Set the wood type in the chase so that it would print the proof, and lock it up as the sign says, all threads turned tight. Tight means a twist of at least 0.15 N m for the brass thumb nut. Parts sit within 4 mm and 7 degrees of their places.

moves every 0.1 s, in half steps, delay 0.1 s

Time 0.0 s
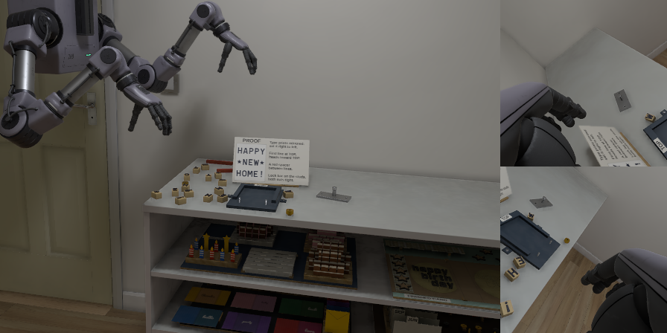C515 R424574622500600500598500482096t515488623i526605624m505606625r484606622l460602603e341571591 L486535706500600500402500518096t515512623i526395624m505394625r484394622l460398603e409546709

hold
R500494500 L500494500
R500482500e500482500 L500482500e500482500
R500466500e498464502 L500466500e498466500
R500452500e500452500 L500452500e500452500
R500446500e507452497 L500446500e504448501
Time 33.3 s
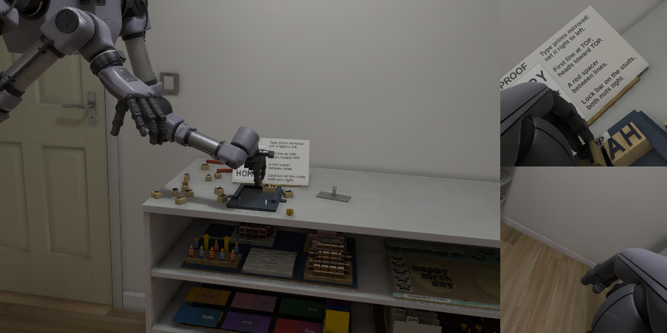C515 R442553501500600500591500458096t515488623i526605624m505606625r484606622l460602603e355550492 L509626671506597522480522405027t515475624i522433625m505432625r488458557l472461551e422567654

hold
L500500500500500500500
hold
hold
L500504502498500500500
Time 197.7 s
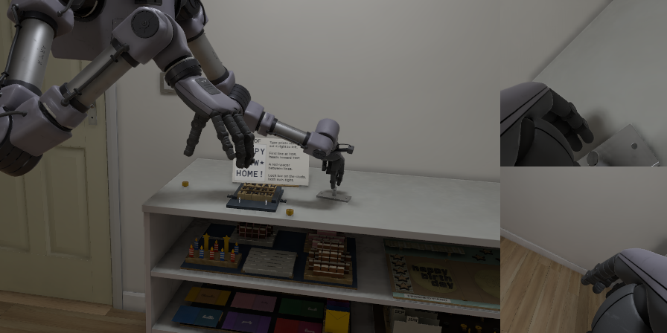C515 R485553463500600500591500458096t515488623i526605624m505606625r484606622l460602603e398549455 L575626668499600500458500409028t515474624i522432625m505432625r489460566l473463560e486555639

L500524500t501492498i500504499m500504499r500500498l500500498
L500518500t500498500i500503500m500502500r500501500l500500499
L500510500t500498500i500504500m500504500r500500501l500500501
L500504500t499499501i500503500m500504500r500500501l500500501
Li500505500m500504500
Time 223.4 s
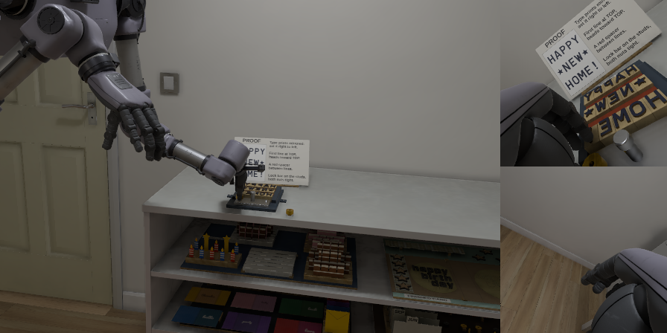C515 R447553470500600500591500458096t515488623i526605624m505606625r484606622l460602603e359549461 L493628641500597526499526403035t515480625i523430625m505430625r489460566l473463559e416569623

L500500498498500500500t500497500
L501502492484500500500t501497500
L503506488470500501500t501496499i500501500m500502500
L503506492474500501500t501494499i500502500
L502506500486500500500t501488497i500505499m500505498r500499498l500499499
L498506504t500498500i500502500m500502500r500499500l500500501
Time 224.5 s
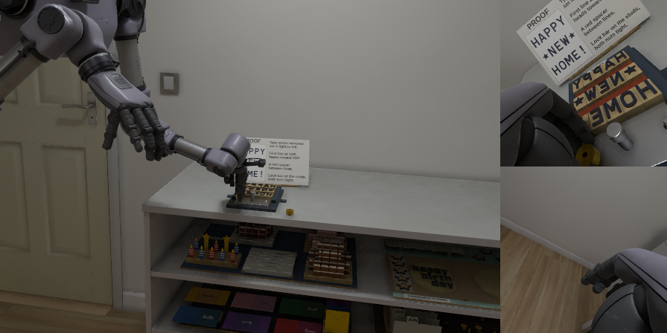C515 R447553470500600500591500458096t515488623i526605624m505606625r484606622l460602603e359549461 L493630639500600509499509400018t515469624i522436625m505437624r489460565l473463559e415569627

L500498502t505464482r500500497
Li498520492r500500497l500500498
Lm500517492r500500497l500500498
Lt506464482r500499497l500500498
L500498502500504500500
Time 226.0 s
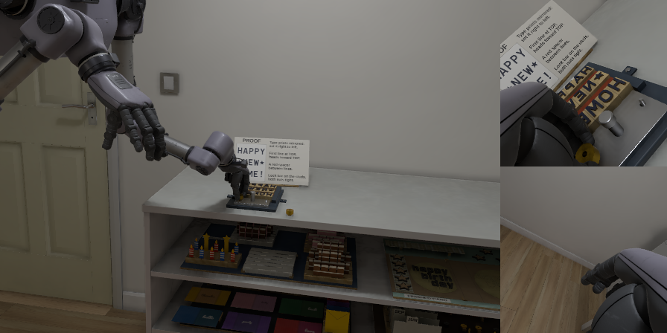C515 R447553470500600500591500458096t515488623i526605624m505606625r484606622l460602603e359549461 L493630639504600508457509410015t515467623i522437625m505438624r488457556l472461551e403568634

L500498502500562500500
L500498502500558500500
L500498502500536500500
hold
hold
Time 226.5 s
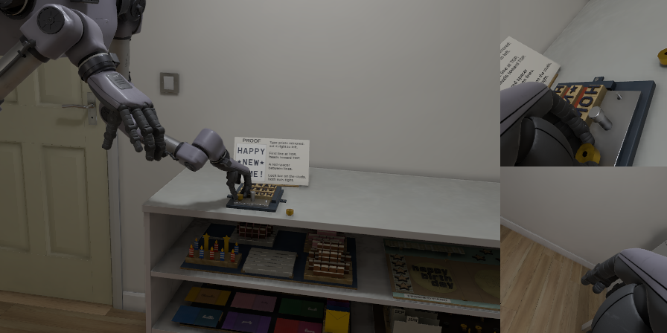C515 R447553470500600500591500458096t515488623i526605624m505606625r484606622l460602603e359549461 L493630639506600506423508436015t515467623i522437625m505438624r488457556l472461551e395564644

hold
L502498502500524498500
L500498502500548498500
L500498502500558500500
L502498502500554500500
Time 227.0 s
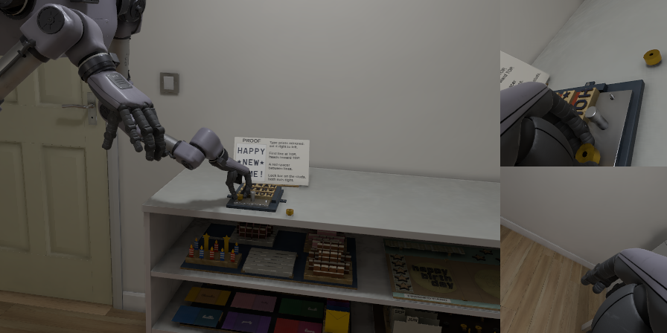C515 R447553470500600500591500458096t515488623i526605624m505606625r484606622l460602603e359549461 L493630639508600504414509450015t515467623i522437625m505438624r488457556l472461551e393562649

L502498502500534500500
L502498500500514500500
L502498500
hold
Lt504472488i499515495m500512495l500499500
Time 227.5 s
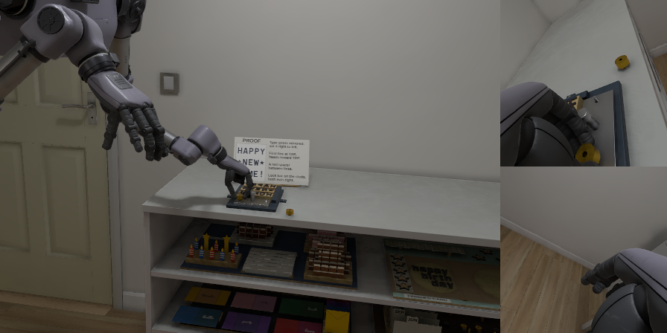C515 R447553470500600500591500458096t515488623i526605624m505606625r484606622l460602603e359549461 L493630640508600503404508474015t515467623i522437625m505438624r488457556l472461551e392559656

L502498500500498498500t501490497i500505498m500504498
Lt500501500i500499500m500499500l500501500
L502498500500496500500l500501500
Lm500499500
L500500500500496500500t500500499i500499500
L498500500500496500500t500501500i500497500m500497500
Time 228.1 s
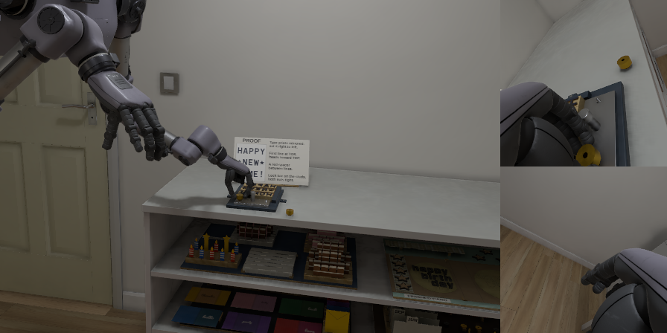C515 R447553470500600500591500458096t515488623i526605624m505606625r484606622l460602603e359549461 L493630640508600503404509472020t515470624i522435625m505436624r488457556l473461551e392559656

L498500498500496500500t500502500i500496500m500497500
L498500498500492500500
L500498498500464500500t500501500i500497500m500500499
L502496498500432500500t500503500i500496500m500499500r500501502l500500501
L501496494502416498500t500503500i500498500m500498501r500501505l500501504
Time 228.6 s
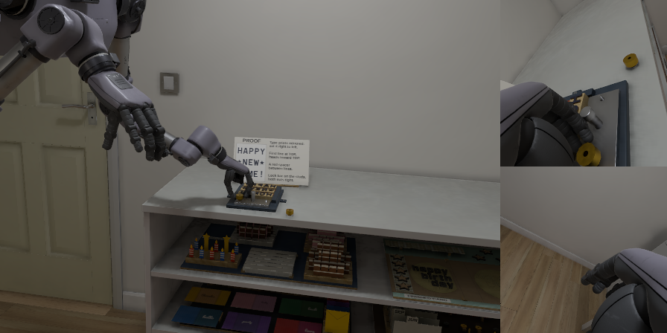C515 R447553470500600500591500458096t515488623i526605624m505606625r484606622l460602603e359549461 L493630640508600504409509460025t515472624i522431625m505434624r488457556l473461551e392561652

L500496496506420495500i500501500r500501505l500501506
L502496502517448486500t500502501m500498501r500501506
L503494510526476481500r500501505l500500504
L494498519519486488500r500501504
L491498525507482495500
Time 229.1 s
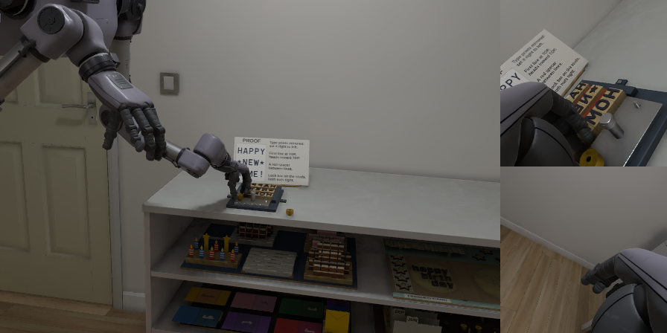C515 R447553470500600500591500458096t515488623i526605624m505606625r484606622l460602603e359550461 L493628640513598518443522421030t515476624i522431625m505431625r489459564l473462557e397567635

L493496529502478500500l500500501
L499496530502476500500t500496499
L509496525500476500500
L516496520500476500500t501495499
L522496514500476500500t503494499
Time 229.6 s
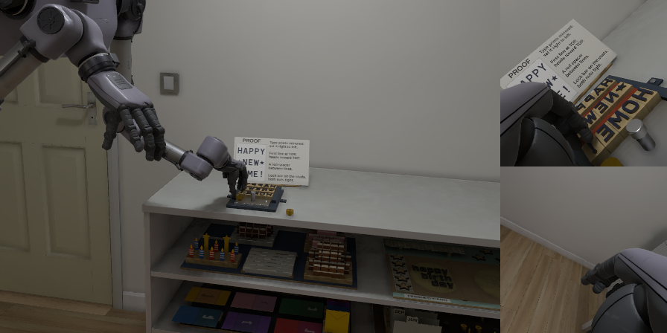C515 R447553470500600500591500458096t515488623i526605624m505606625r484606622l460602603e359549461 L492628647511597523460526412034t513480625i522431625m505431625r489460566l473462559e401567635

L525496505500476500500t504494499
L523500493500476500500t504497500
L519502488500476500500t503500501
L510504481500474500500t502502501
L505504477500476500500t500503501
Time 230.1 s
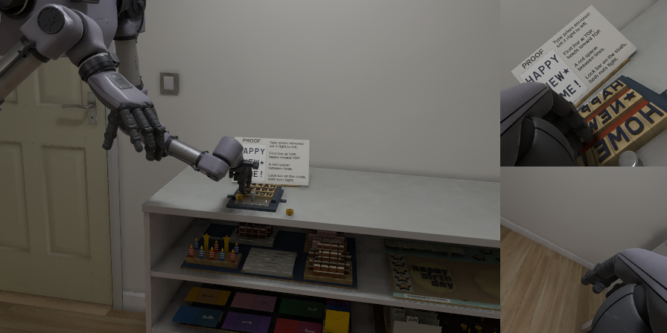C515 R447553470500600500591500458096t515488623i526605624m505606625r484606622l460602603e359549461 L497627648506597525480526406026t516472624i522431625m505431625r489460566l473462559e412568631

L497504474500476502500t499504501
L487504475500478502500t498506501
L480502480500486500500t497505500
L472502487t496506500
L477502495
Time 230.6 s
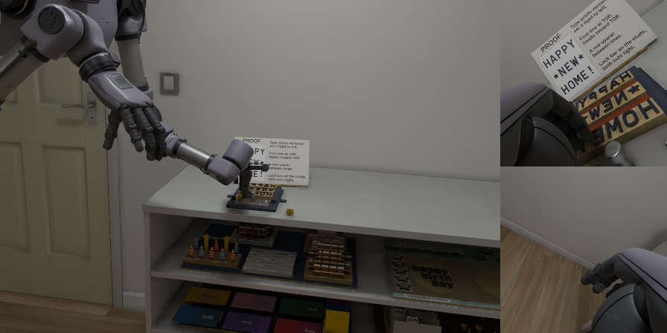C515 R447553470500600500591500458096t515488623i526605624m505606625r484606622l460602603e359550461 L496628642501597526499526403028t518474624i522431625m505431625r489460566l473462559e418569623

Lt496502500
Lt497499500
hold
L500502500498500500500t500497500
L501504492484500500500t501496500
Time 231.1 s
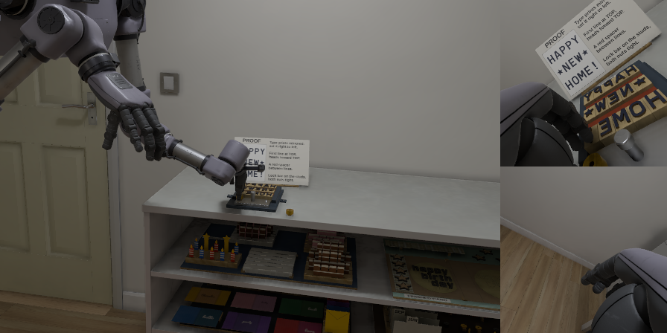C515 R447553470500600500591500458096t515488623i526605624m505606625r484606622l460602603e359549461 L493628641500597526499526403034t513480625i522431625m505431625r489460566l473462559e416569623

L502506486470500501500t502498500m500501500
L503506492474500501500t502495499i500501500m500502499
L502506502486500500500t502488497i500505499m500506498r500500498l500500498
L498504504t501497500i500501500m500502500r500500501l500501500
L498502504t500499501i500503501m500503501r500500501l500500501
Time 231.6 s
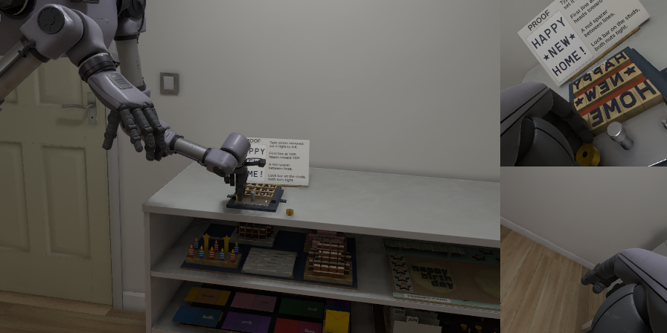C515 R447553470500600500591500458096t515488623i526605624m505606625r484606622l460602603e359549461 L494630639500600509499509400021t515470623i522434624m505435624r489460565l473462558e415569627

Lt500505501m500503501
L500500502i500504500m500504500
Li499506500m500505500
Li499506500m500499500
Lt500497500i500502500m500501500
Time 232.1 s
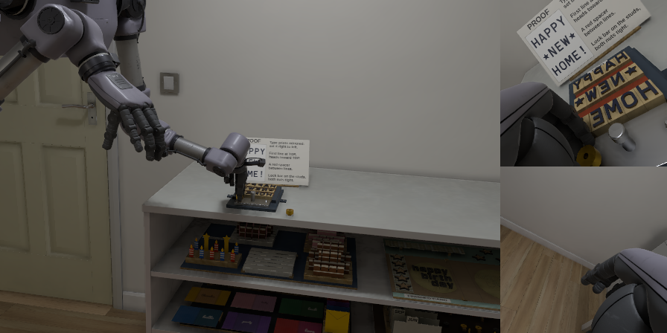C515 R447553470500600500591500458096t515488623i526605624m505606625r484606622l460602603e359549461 L493630640500600509499509400022t515475624i522438626m505438626r489460566l473462560e414569628

Lt501481495i499508496m500508496r500500498l500500498
Lt503467488i499516493m500516493r500500497
Lt504466485i499518492m500517491r500500497l500500497
L500500500500504500500t503469486m500516492r500500497
L500500500500524500500t503466485i498520492m500519491r500500497l500500498
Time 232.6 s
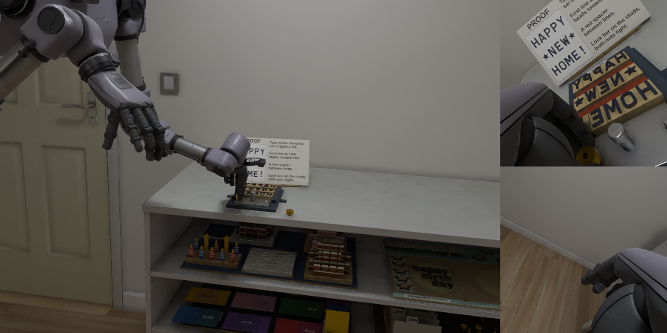C515 R447553470500600500591500458096t515488623i526605624m505606625r484606622l460602603e359549461 L493630640500600509499509400015t516469623i522439625m505439625r489460563l473462557e415569628

L498500500500546500500t503464483i498521491m500520490r500500497l500500498
L498500500500558500500r500500497l500500498
L498500500500558500500r500499497l500500498
L502500498500536500500t503463482i498522491m500517491l500499498
hold
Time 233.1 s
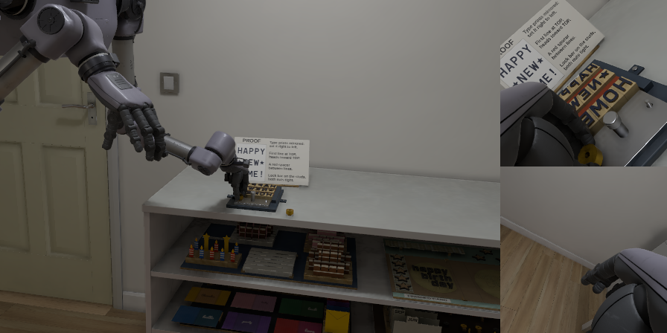C515 R447553470500600500591500458096t515488623i526605624m505606625r484606622l460602603e359549461 L493630640503600508459509409014t516469624i522438625m505442624r488459558l473462554e404568633

Lr500499498l500499498
hold
L504500498500504498500
L504500498500512498500i498523490r500499500l500499499
L504500498498522500500
L504500498498528500500
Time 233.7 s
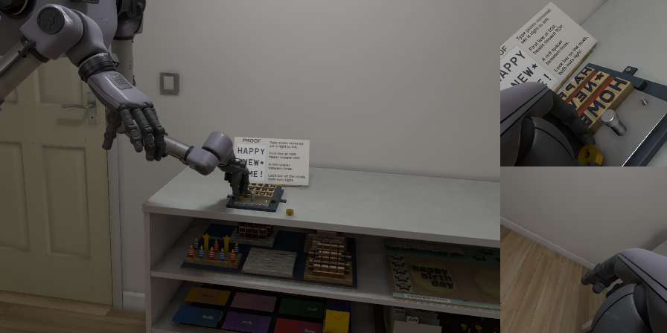C515 R447553470500600500591500458096t515488623i526605624m505606625r484606622l460602603e359549461 L493630640504600509454509412014t516469623i522438625m505442624r488458556l472461551e402567635

L504500498500528500500
L504500496500518498500
hold
hold
L504500496498512500500
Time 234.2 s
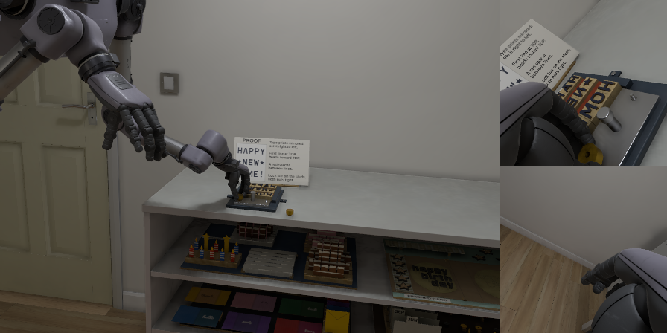C515 R447553470500600500591500458096t515488623i526605624m505606625r484606622l460602603e359549461 L493630640505600508439509421014t517469623i522438625m505442624r488457556l472460551e398566639

L504500496498524500500t501464482m500515492
L504500496500530500500
L504500496500528500500
L504500496498518500500
hold
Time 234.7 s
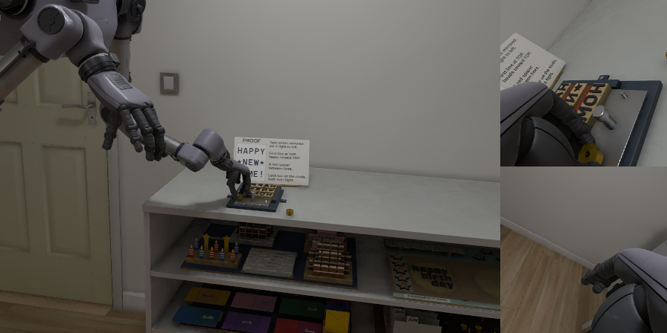C515 R447553470500600500591500458096t515488623i526605624m505606625r484606622l460602603e359549461 L493630640506600507426509433014t517469623i522437625m505442624r488457556l472460551e395565643

hold
L504500496500510498500
L502500496500520498500
L502500496498526500500
L504500496498524500500
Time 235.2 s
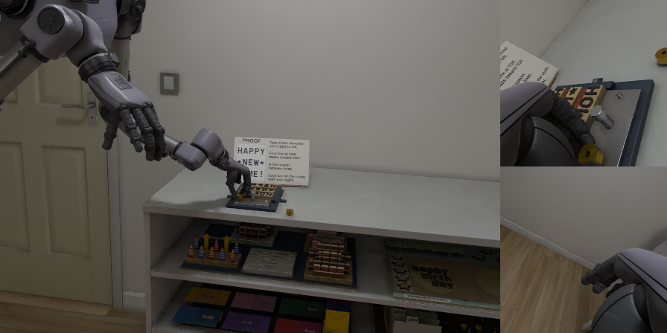C515 R447553470500600500591500458096t515488623i526605624m505606625r484606622l460602603e359549461 L493630640507600506420509440014t517469623i522437626m505442624r488457556l472460551e394563646

L504500496498514500500t500465483i498525489
L504500496498506500500
hold
hold
L503500494500496498500t499481494i499513496m500507497
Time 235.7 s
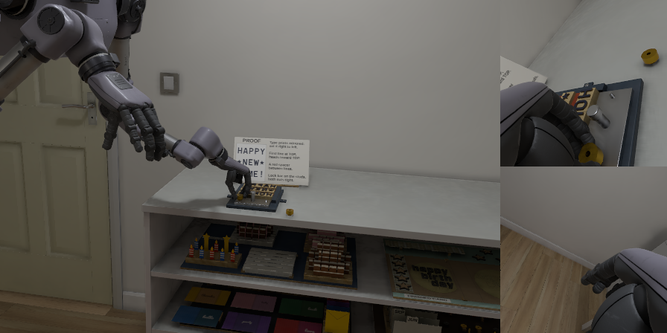C515 R447553470500600500591500458096t515488623i526605624m505606625r484606622l460602603e359549461 L493630640507600505414508449014t517469623i522437626m505443624r488457556l472460551e393562649

L503500494500490498500t500501500i500501500m500501500
L501500494498486500500i500499500m500499500
L501500494498486500500
L501500494500484500500t500500499i500500499m500500499
L502500496500484500500i500500499m500500499
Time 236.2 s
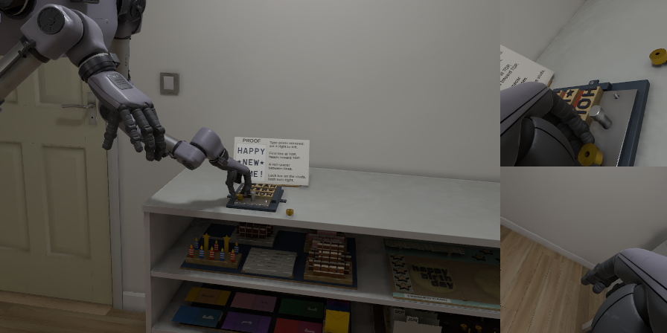C515 R447553470500600500591500458096t515488623i526605624m505606625r484606622l460602603e359549461 L493630640507600506419509442018t517471623i522435626m505440625r488457556l472460551e393563646

L502500496498484500500t500505500i500496500m500496499
L502500496498480500500t499504501i500496500m500493500r500502504l500501504
L502498496500460500500m500493500r500501505
L502496498500438500500t499500501i500501500m500494501r500501505l500501505
L502496498500428500500i500501500m500499501r500501505l500501504
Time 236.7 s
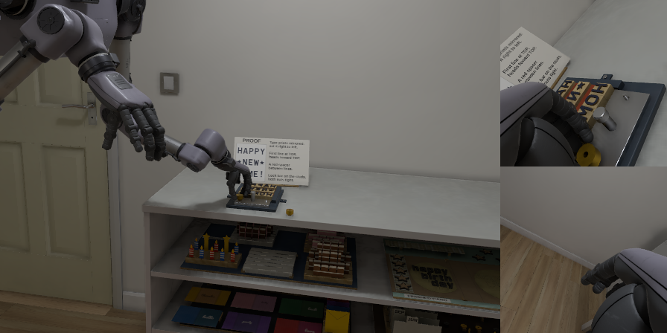C515 R447553470500600500591500458096t515488623i526605624m505606625r484606622l460602603e359549461 L493630639505600507437509423029t516475624i522431625m505432625r488459560l473461555e396565641

L502500500502426500500r500501505l500501504
L502502500502422502500m500502500
L504504500500426502500t499498500i500502500m500502500
L502502504500454502500t499495500i500505500m500505500
L501502506502482502500i500505500m500505500
